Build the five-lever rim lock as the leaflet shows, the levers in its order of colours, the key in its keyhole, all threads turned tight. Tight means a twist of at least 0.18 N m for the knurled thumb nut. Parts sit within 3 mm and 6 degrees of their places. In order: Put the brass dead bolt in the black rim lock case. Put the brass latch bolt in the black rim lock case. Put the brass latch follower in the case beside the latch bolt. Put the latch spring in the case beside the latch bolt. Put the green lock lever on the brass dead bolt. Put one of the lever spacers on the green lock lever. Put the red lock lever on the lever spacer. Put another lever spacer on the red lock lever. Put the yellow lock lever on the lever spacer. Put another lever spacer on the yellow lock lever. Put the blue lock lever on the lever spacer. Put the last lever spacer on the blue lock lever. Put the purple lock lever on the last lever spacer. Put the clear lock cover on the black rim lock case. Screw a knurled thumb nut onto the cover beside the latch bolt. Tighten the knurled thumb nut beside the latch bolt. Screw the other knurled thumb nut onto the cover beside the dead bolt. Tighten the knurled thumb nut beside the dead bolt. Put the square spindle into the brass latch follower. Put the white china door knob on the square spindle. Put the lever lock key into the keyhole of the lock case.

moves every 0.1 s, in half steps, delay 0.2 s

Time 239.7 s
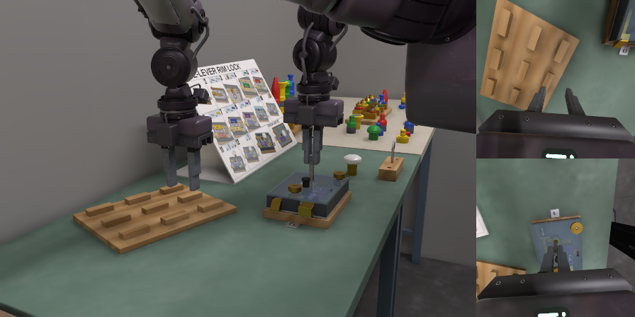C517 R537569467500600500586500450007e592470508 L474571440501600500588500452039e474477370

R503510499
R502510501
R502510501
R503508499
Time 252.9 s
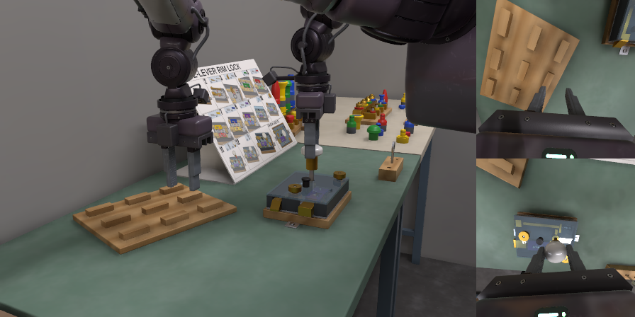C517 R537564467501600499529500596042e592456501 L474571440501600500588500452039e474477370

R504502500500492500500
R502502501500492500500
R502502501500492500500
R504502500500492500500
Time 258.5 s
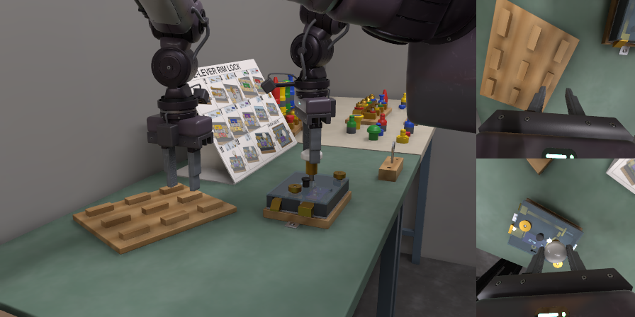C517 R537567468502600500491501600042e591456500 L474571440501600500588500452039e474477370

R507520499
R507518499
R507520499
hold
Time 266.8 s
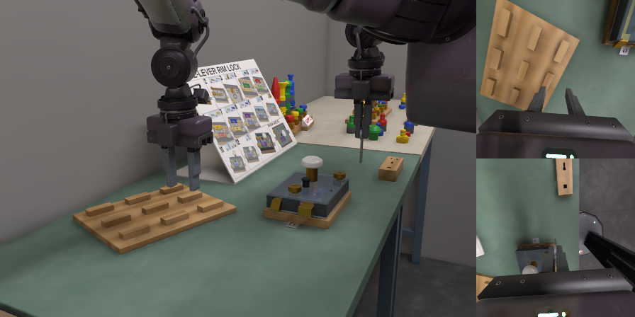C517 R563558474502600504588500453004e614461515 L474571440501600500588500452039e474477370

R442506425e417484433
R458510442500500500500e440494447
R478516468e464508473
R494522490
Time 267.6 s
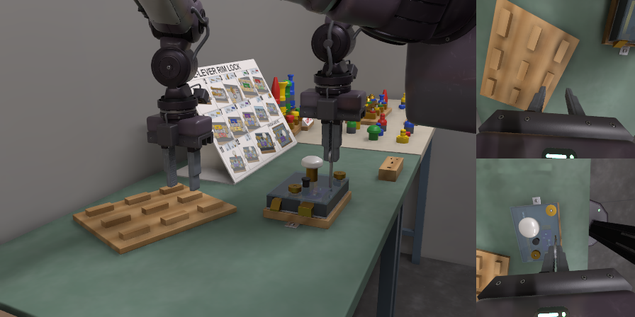C517 R544563451502600505588500453004e586460498 L474571440501600500588500452039e474477370

R503500499
R503502499501500498500
R503506499
R503508499
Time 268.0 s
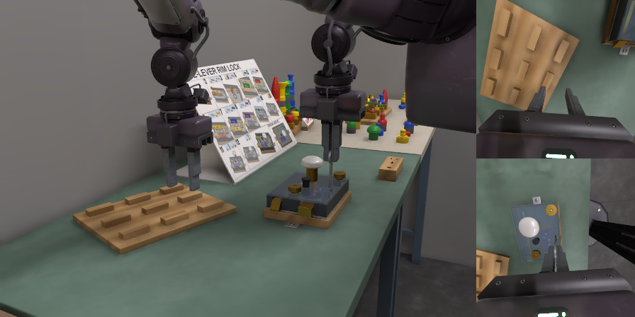C517 R544563451502600505588500453004e586460498 L474571440501600500588500452039e474477370

R503508499
R503508499
R503510499
R501510498
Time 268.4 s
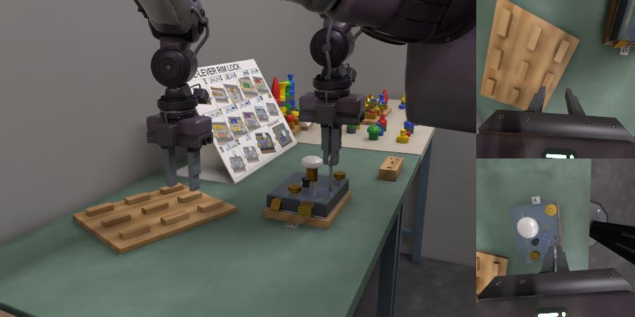C517 R544565451504600505588499453004e585461497 L474571440501600500588500452039e474477370

R501510498
R504510497
R504510497
R504510497
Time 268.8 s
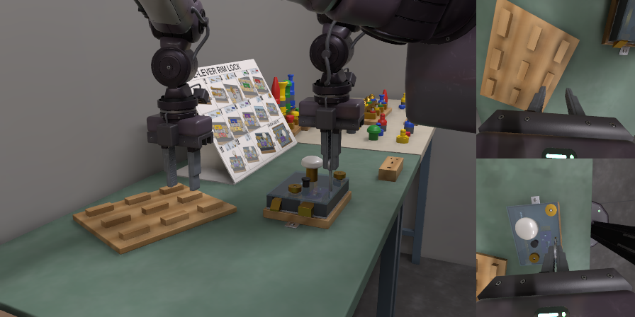C517 R544567451504600506588499453004e583463497 L474571440501600500588500452039e474477370

R501510498
R501508498
R501508498
R501510498
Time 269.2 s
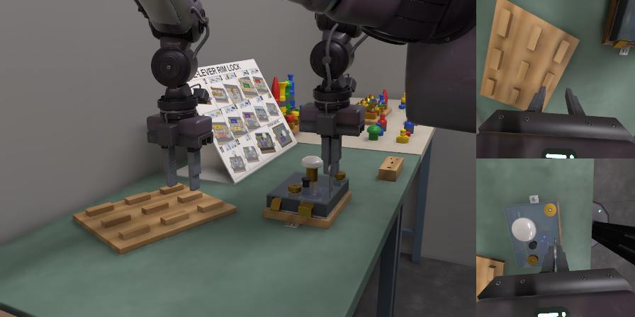C517 R544570451504600506588499453004e583464497 L474571440501600500588500452039e474477370

R501508498
hold
R503498499500500500500
hold
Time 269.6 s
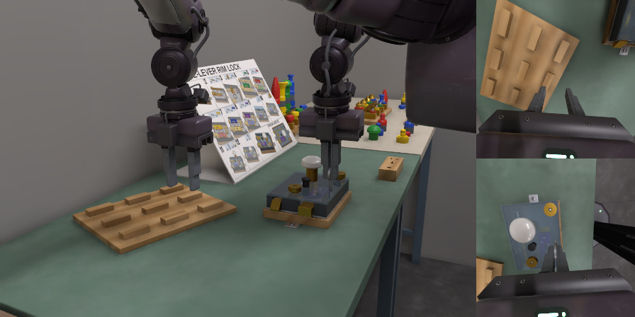C517 R544572451504600506588499453004e582465497 L474571440501600500588500452039e474477370

hold
hold
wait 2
R503500499499500502510
R502500496499500502509
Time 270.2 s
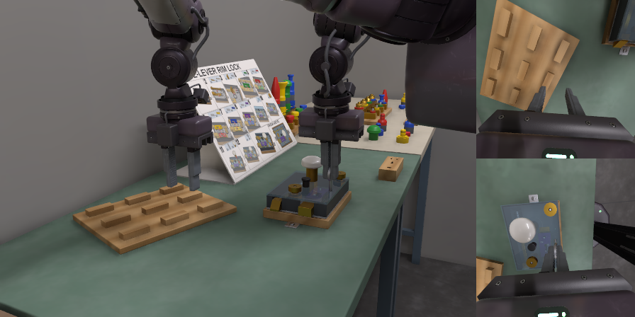C517 R544572451504600506588499453004e582465497 L474571440501600500588500452039e474477370

hold
hold
hold
hold
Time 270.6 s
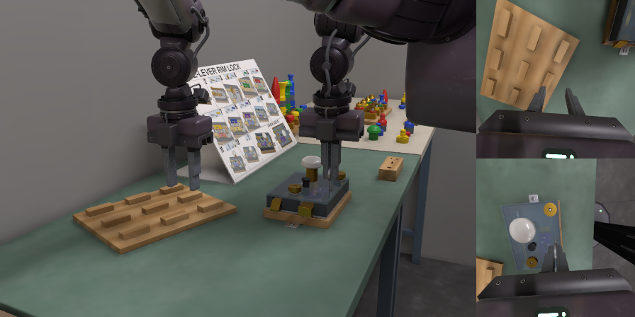C517 R544572451503600506588500453004e582465497 L474570440501600500588500452039e474477370

R504498502
R504488502
R504472502
R506448501
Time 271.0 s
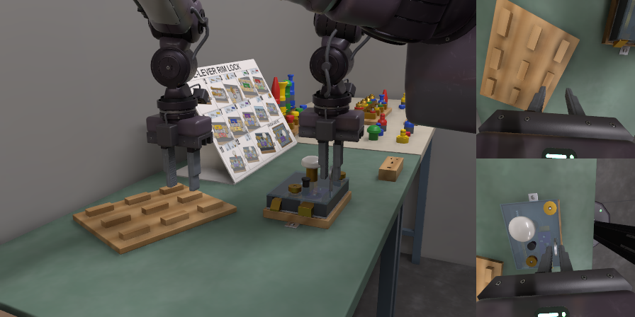C517 R544572451503600506588500453013e582465497 L474571440501600500588500452039e474477370

R509424500497500501500
R525412508
R548412520496500503540e574454531
R569428531495500504540
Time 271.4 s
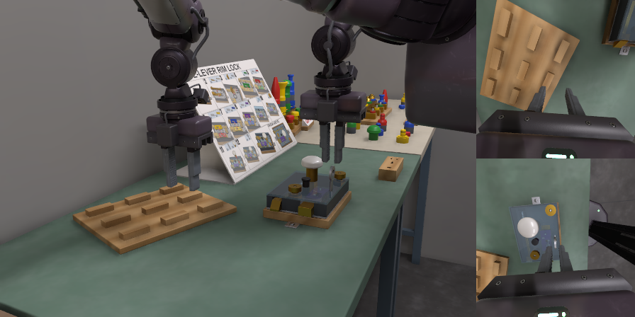C517 R544561451503600505588500453013e587460498 L474571440501600500588499452039e474477370

R588452538494500504540
R588474538495500502540
R575490534497500501540
R555498524498500499529
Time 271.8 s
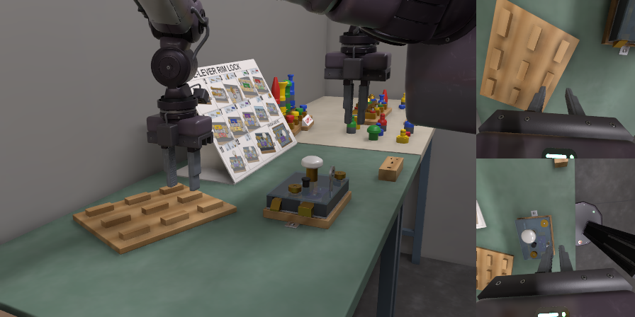C517 R558545457500600501588501453016e607453508 L474570440501600500588500452039e474477370

R537500515e541502512
R521500506
R511500501500500500500
R504500500
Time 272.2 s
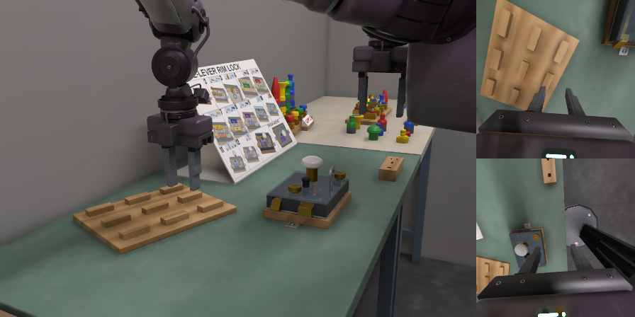C517 R571544463499600499588500453060e622454514 L474570440501600500588500452039e474477370

hold
hold
hold
hold
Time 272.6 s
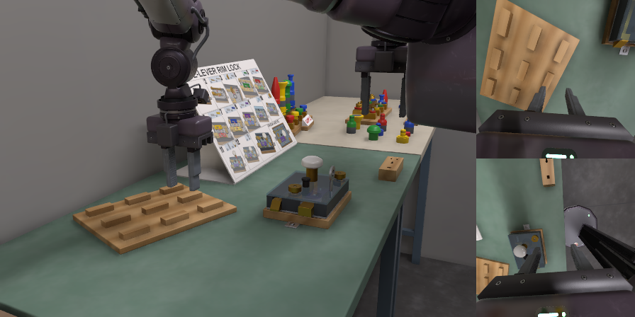C517 R571544464499600499588500453060e623454514 L474571440501600500588500452039e474477370

hold
hold
R504500500
hold
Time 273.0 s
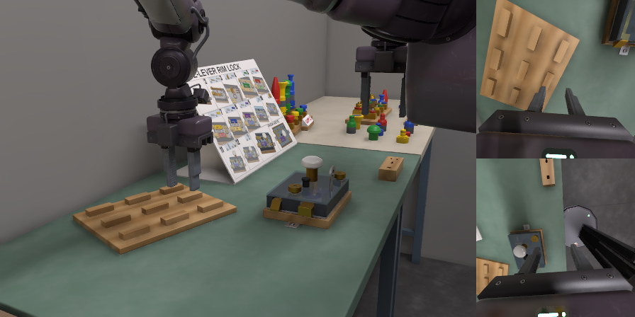C517 R571544463500600499588500453060e623454514 L474571440501600500588500452039e474477370

hold
hold
hold
hold
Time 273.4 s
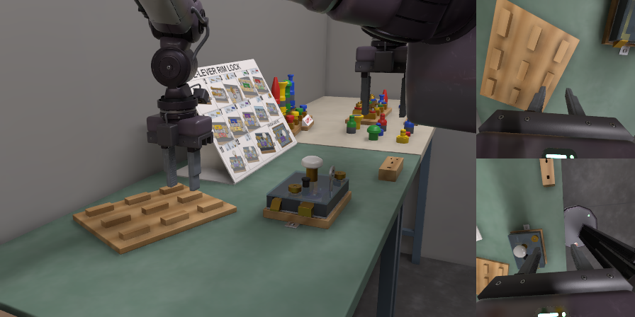C517 R571544463500600499588500453060e623454514 L474571440501600500588500452039e474477370

done
